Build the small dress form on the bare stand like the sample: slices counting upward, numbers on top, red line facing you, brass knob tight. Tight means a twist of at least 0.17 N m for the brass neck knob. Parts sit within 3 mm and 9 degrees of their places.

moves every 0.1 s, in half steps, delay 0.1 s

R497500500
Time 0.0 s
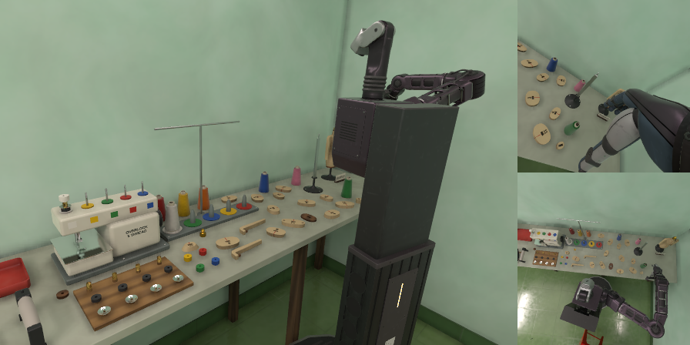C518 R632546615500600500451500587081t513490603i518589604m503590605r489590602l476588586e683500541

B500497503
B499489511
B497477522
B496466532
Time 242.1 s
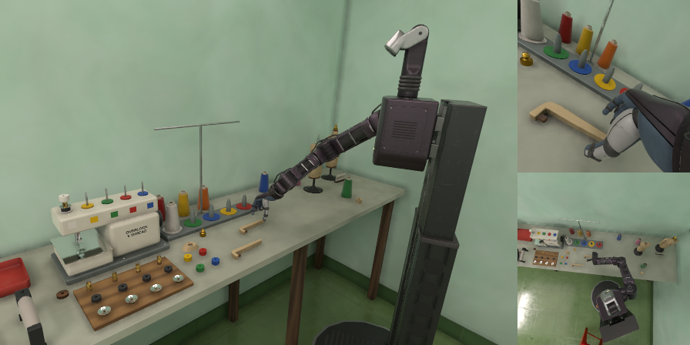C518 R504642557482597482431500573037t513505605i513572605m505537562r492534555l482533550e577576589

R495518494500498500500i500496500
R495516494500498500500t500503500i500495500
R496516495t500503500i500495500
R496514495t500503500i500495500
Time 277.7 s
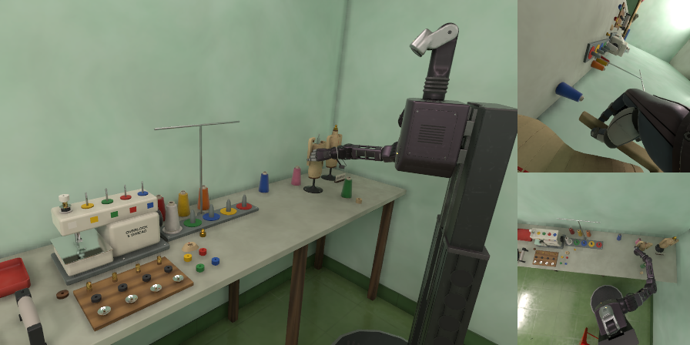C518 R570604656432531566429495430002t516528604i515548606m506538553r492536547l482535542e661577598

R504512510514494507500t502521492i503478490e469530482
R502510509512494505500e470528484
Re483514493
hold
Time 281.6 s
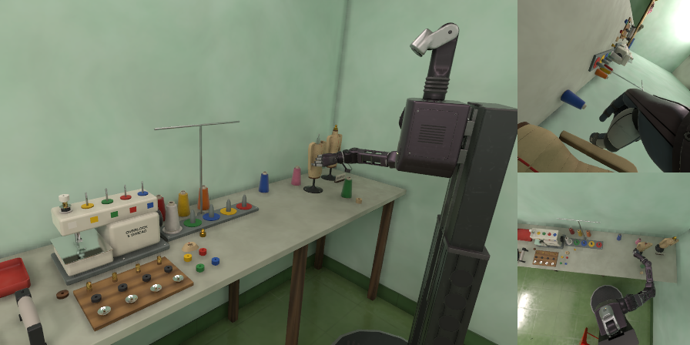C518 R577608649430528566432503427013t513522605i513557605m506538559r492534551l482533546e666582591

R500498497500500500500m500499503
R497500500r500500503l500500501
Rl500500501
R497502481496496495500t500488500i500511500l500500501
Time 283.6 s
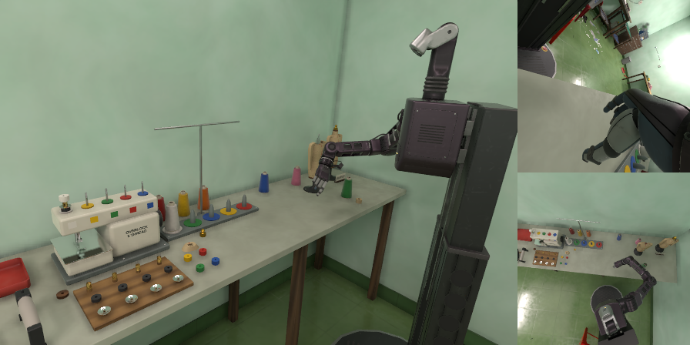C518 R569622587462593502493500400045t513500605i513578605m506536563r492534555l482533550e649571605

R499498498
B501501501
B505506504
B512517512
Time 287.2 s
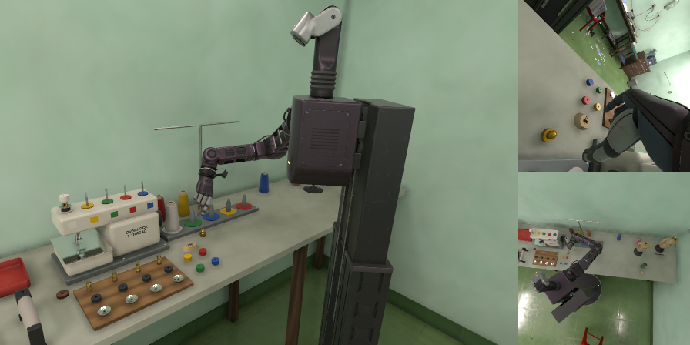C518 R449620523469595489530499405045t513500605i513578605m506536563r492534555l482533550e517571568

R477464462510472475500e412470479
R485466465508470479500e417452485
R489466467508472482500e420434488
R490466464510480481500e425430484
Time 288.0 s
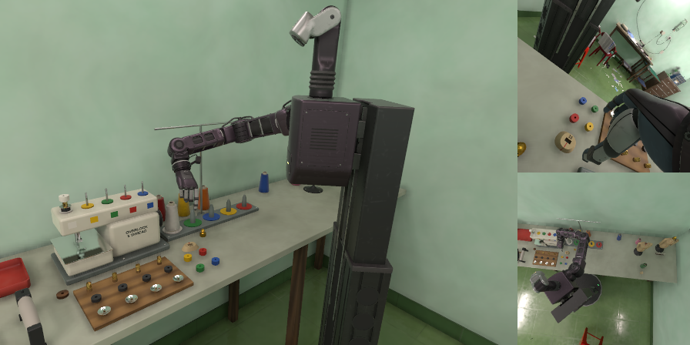C518 R442612509499600497554498416045t513500605i513578605m506536563r492534555l482533550e485554559

R501616489502500499500e473524460
R500608494e481536461
R500588494
R502558496
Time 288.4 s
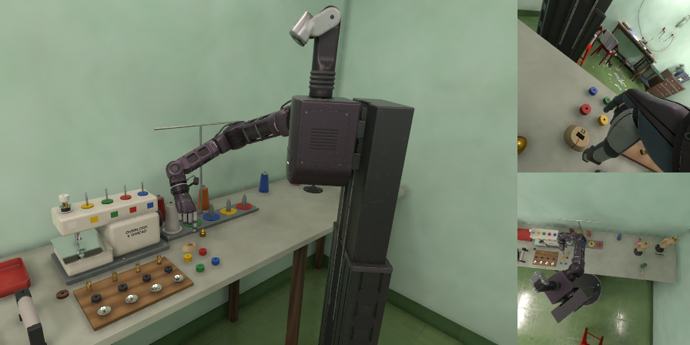C518 R442634507501600498554498416045t513500605i513578605m506536563r492534555l482533550e479560550

R503538497
R503518497
hold
hold
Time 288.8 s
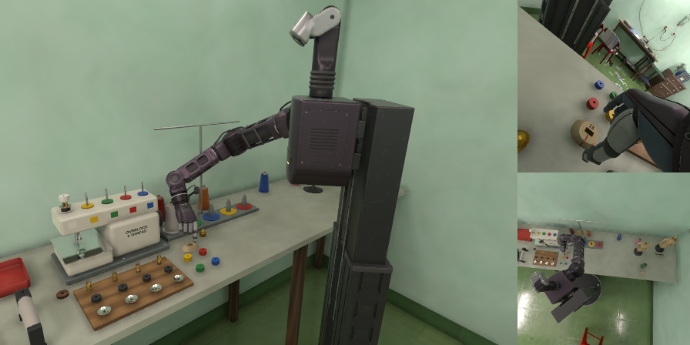C518 R442640507501600498554498416045t513500605i513578605m506536563r492534555l482533550e479563548

hold
R502520499t500504500i500495500
R500540497502498499500
R502550496t500504500
R502542496t500499500i500499500
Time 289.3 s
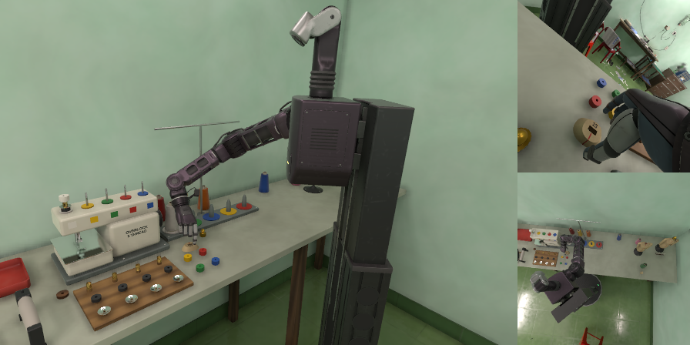C518 R442643507501600498554498416040t513502605i513574605m506536563r492534555l482533550e478565545

R502524499t500508500i500491500m500500499l500500499
R502508499t500503500i500499500m499500500l501500500
Rt500510500i500491500m500500499l500500499
Rt500498500i500504500m500501500l501500500
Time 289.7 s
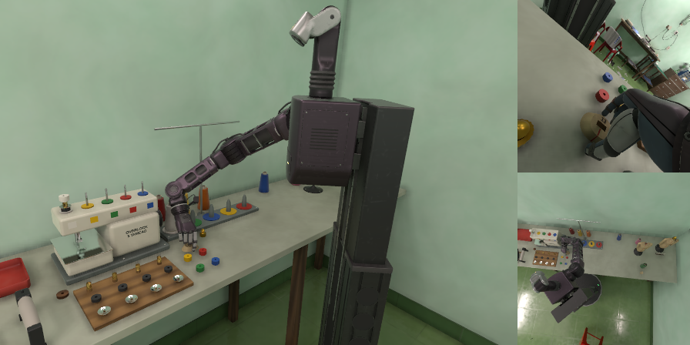C518 R442649506501600498555498416032t513507605i513569606m505536562r492534555l482533550e478569541

Rt500497500
Rt500503500i500495500m500500501
R502498499502500499500t500503500i500496500
Rt500504500i500496500
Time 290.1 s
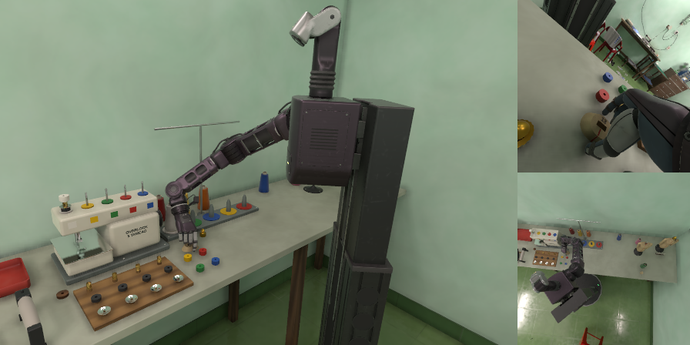C518 R442649506501600498555498416030t513509605i513567606m505537562r492534555l483533550e478569541

R500500497503500497500t500504500i500494500
hold
R500498497503500497500t500504500i500493500
Rt500502499i500496499
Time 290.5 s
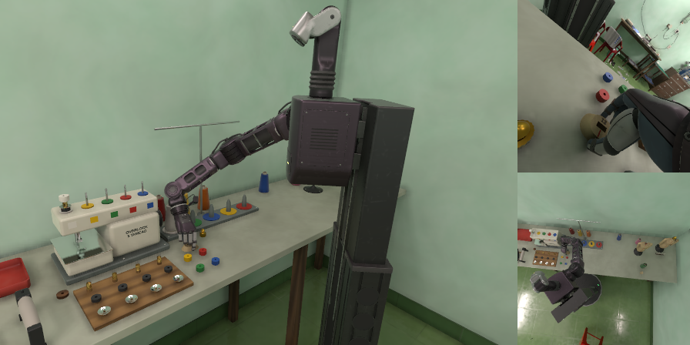C518 R442649506503600500555498416024t513513605i513562606m505537563r492534555l483533550e477569540

R500500497502500496500t500504499i500496499m500500498r500500499l500500499
Rt500506499i500495499r500500498l500500498
R502500499502500496500m500500497
R502498499t500505500r500500498
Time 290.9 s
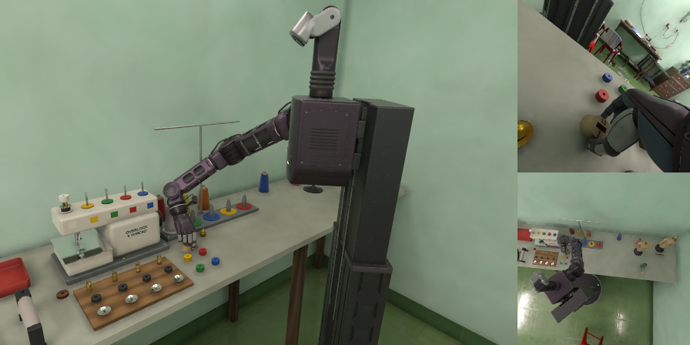C518 R442649506505600501555498416023t513513604i513561606m505537561r492534554l483533549e477569539

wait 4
R502500499
hold
R503500497
hold
hold
hold
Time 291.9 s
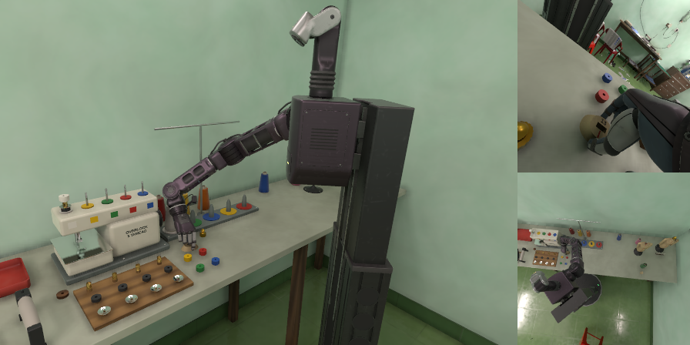C518 R442649506506600501554498416023t512513605i512561606m505536559r492534552l483533548e476569538

R502496499
R502492499
R502492499
hold
hold
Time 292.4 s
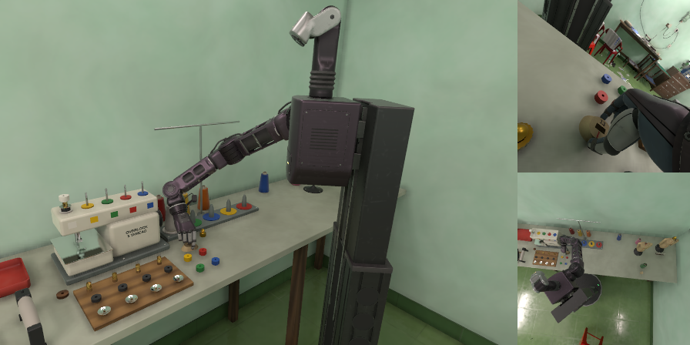C518 R442648506506600501555498416021t513514605i512560606m505536559r492534552l483533548e476569539

hold
R514500507t500508499i501492499m500500498r499501499l500501499
R529502517t500510498i501490498m500500497r499500498l500500498
R542504527t500511498i501490498r500500498l500500498
R552504532t501511498m500500497r500500498l500500498e531488550
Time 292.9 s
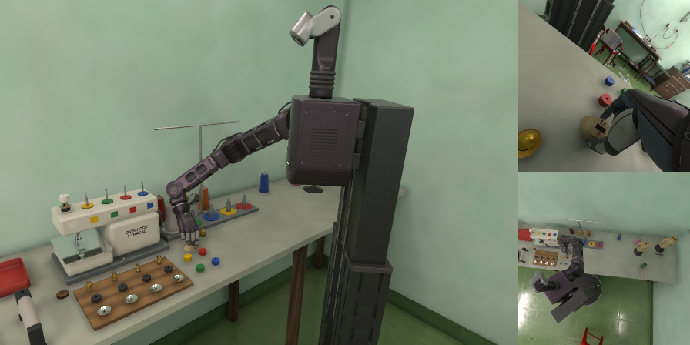C518 R445648509506600501554498416020t512515604i512559606m505536557r491534551l482533546e478568542

R563504538t502510499i502490498r500500498
R571504539m500500498r500501498l500501498
R580504533
R586504525
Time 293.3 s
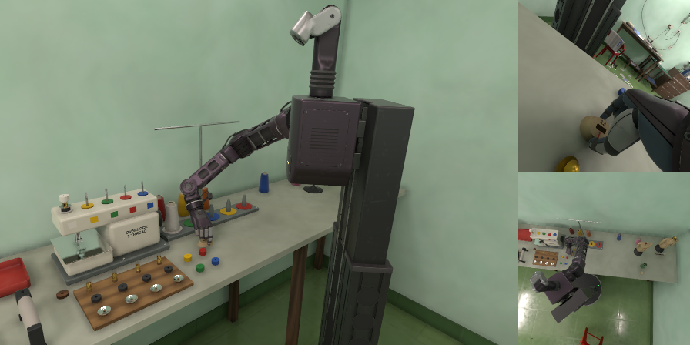C518 R457649516506600501554498416020t511515604i513559606m506537554r492534549l482534544e485566553

R589504510502502499500m500501499r500501499l500501499
R590504496e544486541
R589504483e536488532
R588504476
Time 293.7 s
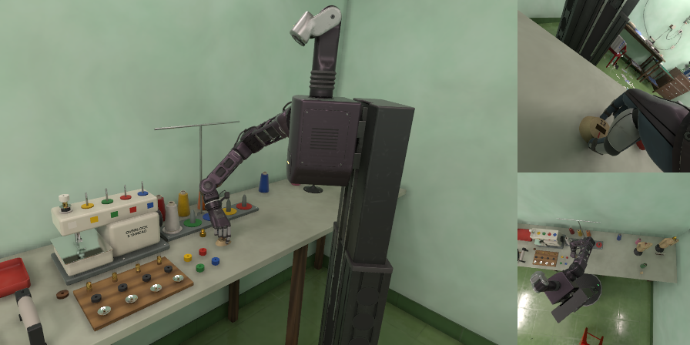C518 R474649517505600502554499416021t511514605i513558605m505537553r492536548l482535543e495563563

R588504473499500498500
R588504473
R588504473
R588506470
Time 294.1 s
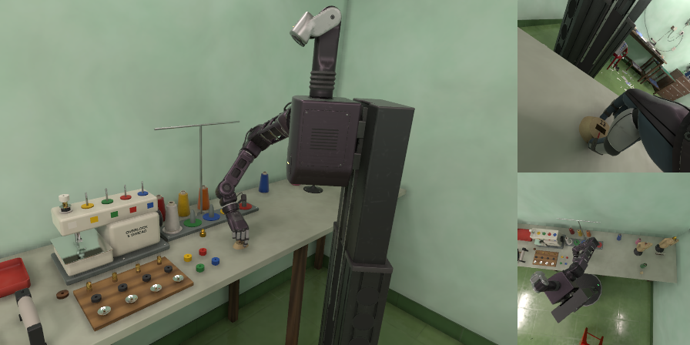C518 R492649512505600502554498416021t512514605i513558605m505537553r492536548l482535543e504561569

R588506470
R587504472e519504507
R584504474t504512498i501492498m500500499r500501499
R577504475
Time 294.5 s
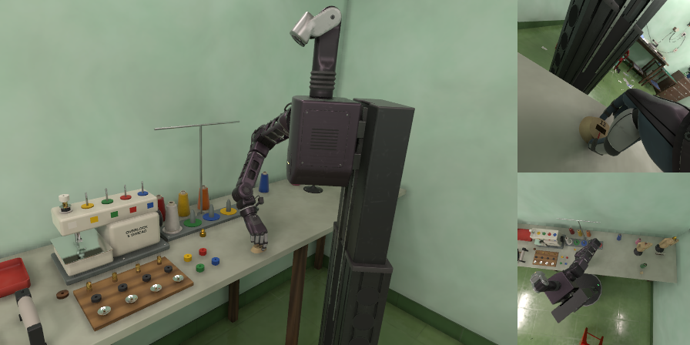C518 R507649507505600502554498416021t511514605i513558605m505537553r492536548l482535543e507562570

R562506480
R545506484
R526504490
hold
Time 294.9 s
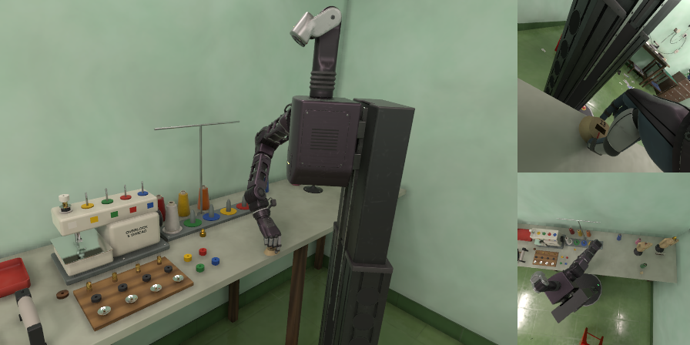C518 R518649504506600501554498416021t513513604i513557605m506537552r492536547l482535543e511563571

hold
hold
Rt500501500i499504500l501500500
Rt500499500
Rt500501500i499504500
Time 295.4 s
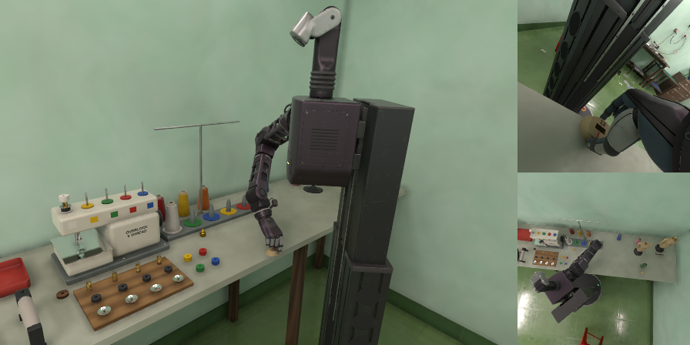C518 R518649504506600501554498416023t514513604i512560605m506537552r492536547l482535543e511564571

R502502499500502500500t500501500i499504500
Rt500501500i499504500
Ri499504500
R499500498i499504500
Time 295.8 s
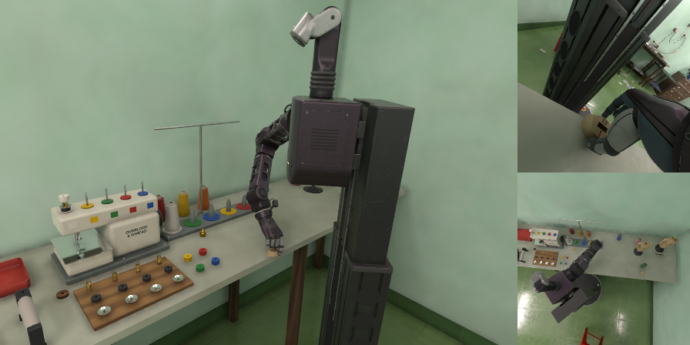C518 R519649504506600501553498415025t514514604i511565605m506537552r492536547l482535543e511564571

Ri500504500
Ri501505500
Ri501505500
Ri501505500
Ri501505500
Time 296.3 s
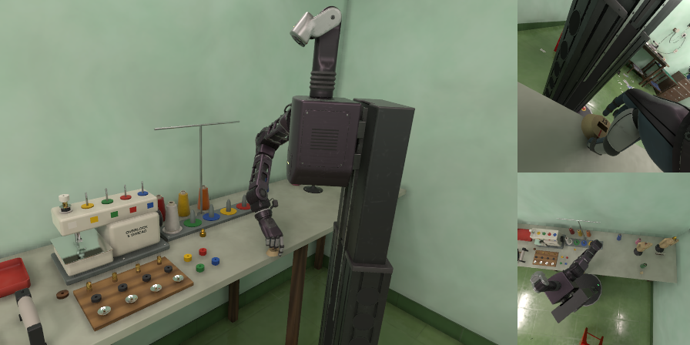C518 R518649504506600501553498415028t513514604i512571605m506537552r492536547l482535543e511564571

Ri502505500
Ri502504500
R499500498504500499500i502503500
R494502500516502494500i502503500
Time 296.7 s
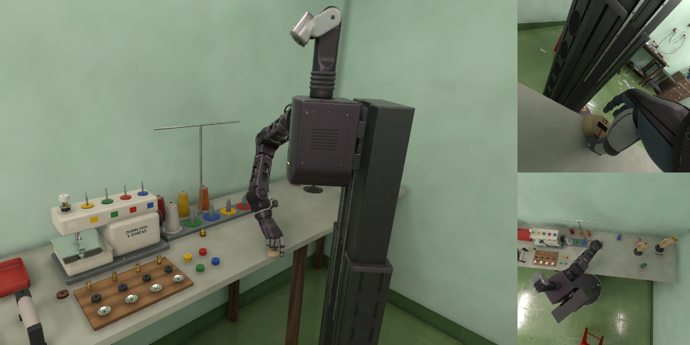C518 R518649504506600501553498415031t513514604i514578605m506537552r492536547l482535543e511564571

R491502502531504486500i502502500
R486504505545508479500i502502500
R481504506554512477500i502501500
R483504505548512479500
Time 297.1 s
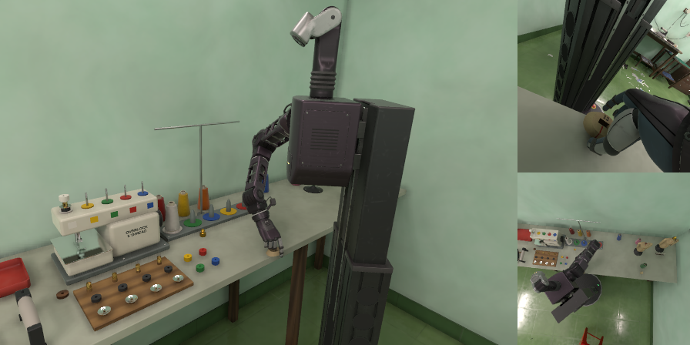C518 R517650505515597519551509414032t513514604i516580605m506537552r492536547l482535543e506567567

R488502505536510484500
R494500502520506490500
hold
hold
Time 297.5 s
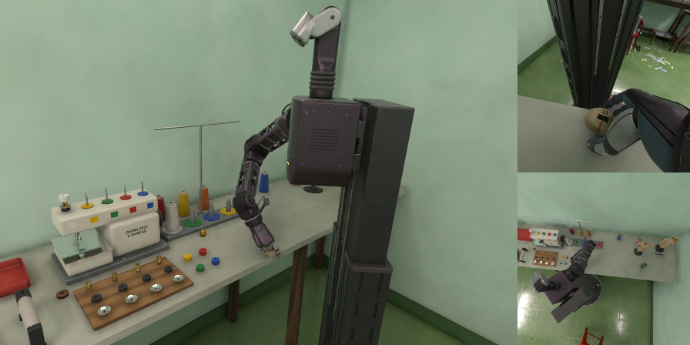C518 R515650507528586542547526416033t513514604i517581605m506537552r492536547l482535543e499570561

hold
Rt500507500
Rt500508500
Rt500508500
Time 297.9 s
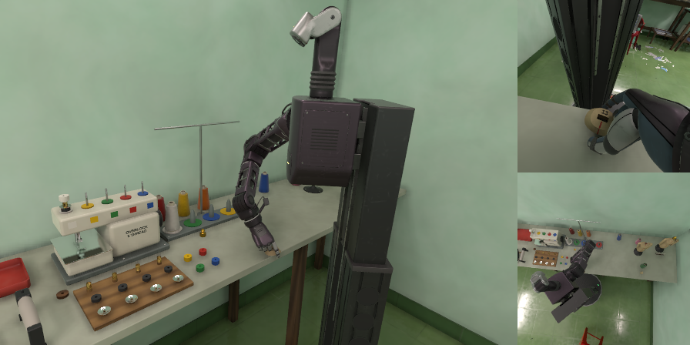C518 R515650507528586543547526416030t513517604i517581605m506537552r492536547l482535543e499570561

Rt500508499
Rt501508499
Rt501508499
Rt501508499
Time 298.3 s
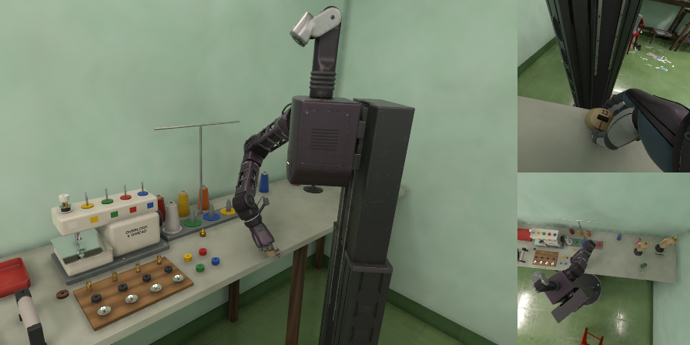C518 R515650507528586542547526416020t514527604i517581605m506537552r492536547l482535543e499570561

Rt501508498
Rt500508498
Rt500508498i500497501
Rt499508498i500496501
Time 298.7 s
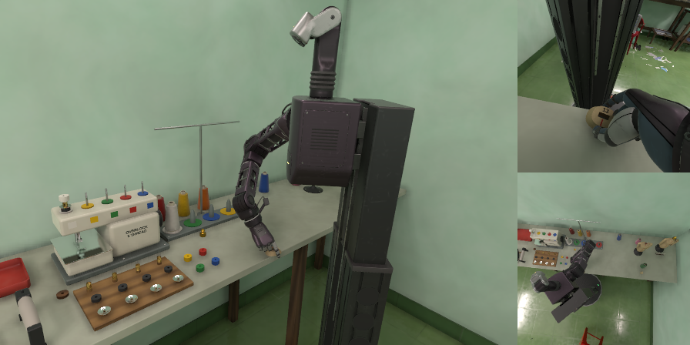C518 R515650507528586542547526416015t514533603i518583605m506537552r492536547l482535543e499570561

Rt500508498
hold
R500496500t500508498
R500484500
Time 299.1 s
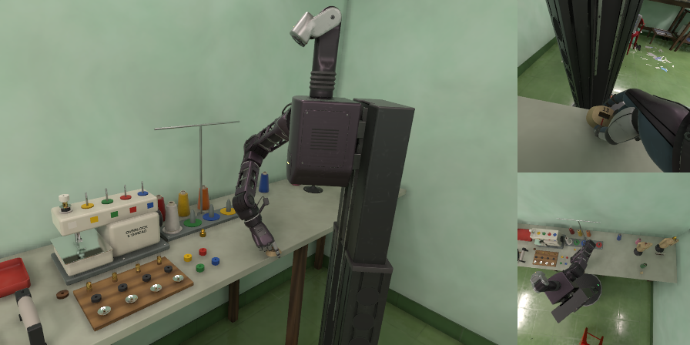C518 R515650507528586542547526416014t514535603i518584605m506537552r492536547l482535543e499570561

R497476508
R494476524
R489480542
R485484553
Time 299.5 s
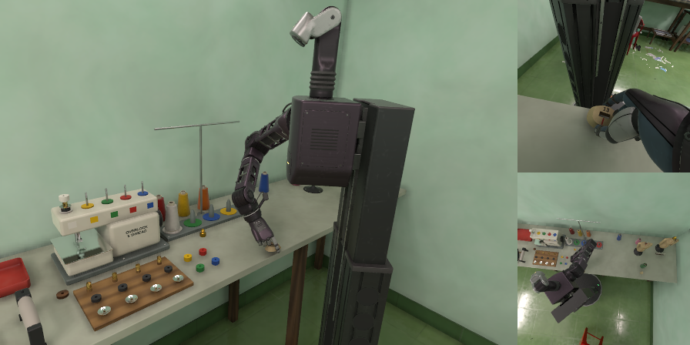C518 R514646511528586542547526416013t513535603i518585605m506537552r492536547l482535543e500567564

R484486557
R485488556
R487490540e510472518
R493494519
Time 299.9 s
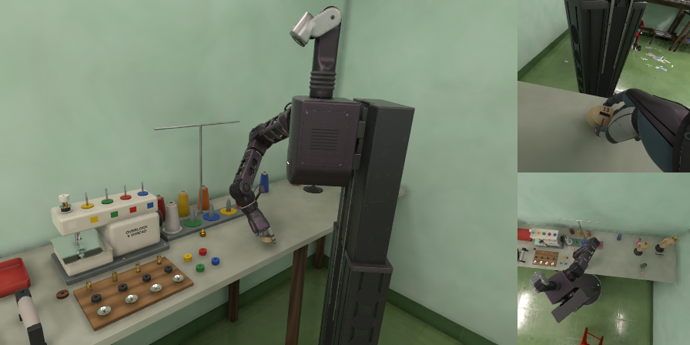C518 R511643522528586542547526416013t513535603i518585605m506537552r492536547l482535543e505561570

hold
hold
hold
hold
R480484504502514499500
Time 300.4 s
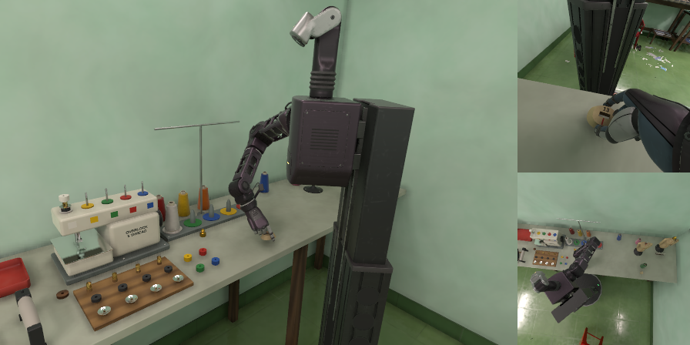C518 R510643524528586542547526416013t513535603i518585605m506537552r492536547l482535543e505559571

R458466513502528499500
R436450521501542502500
R426442525501550502500
R420438527500554500500
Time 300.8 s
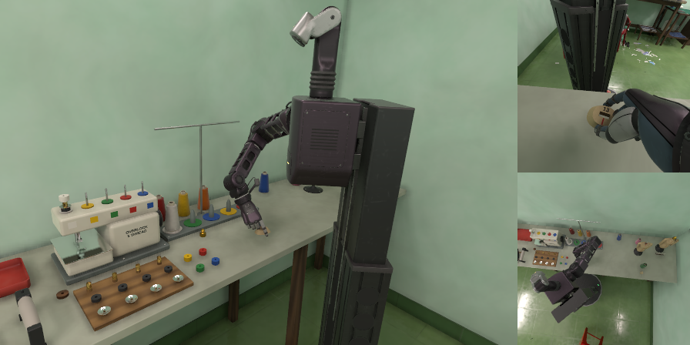C518 R503637526535586538532527409013t513535603i518585605m506537552r492536547l482535543e507554573

R419436529500556500500
R420438527500554500500
R425440526500554500500
R435448523500546500500
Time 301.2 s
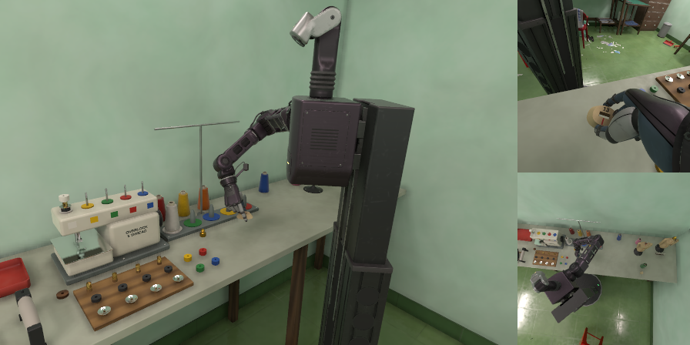C518 R488624531546586522496527404013t513535603i518585605m506537552r492536547l482535543e511546577

R451460517502534499500
R473478508502520499500
hold
R499498498
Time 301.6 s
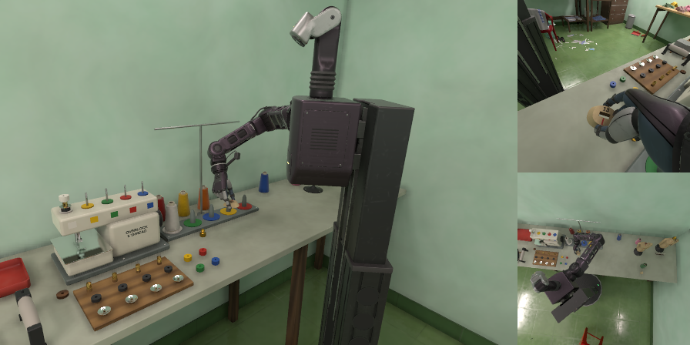C518 R477616535551586510472527408013t513535603i518585605m506537552r492536547l482535543e512543578

hold
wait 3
R500502497
hold
hold
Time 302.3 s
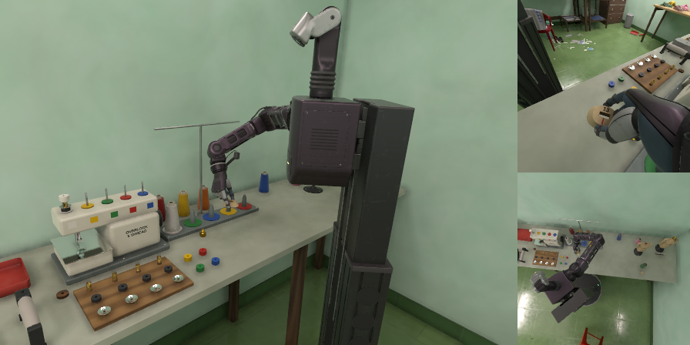C518 R477616535551586510472527408013t513535603i518585605m506537552r492536547l482535543e512543578

hold
B499500499
B493498494
B482494483
B468491471
